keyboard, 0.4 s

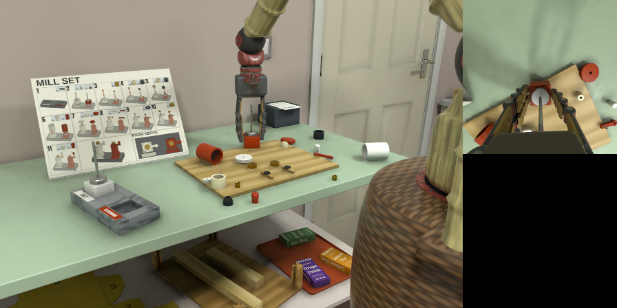R 55 341 1156, 0 100 0, 100 0 9, 51. Camera 1253, -1 33 94, 100 2 0

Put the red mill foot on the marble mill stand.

> x9
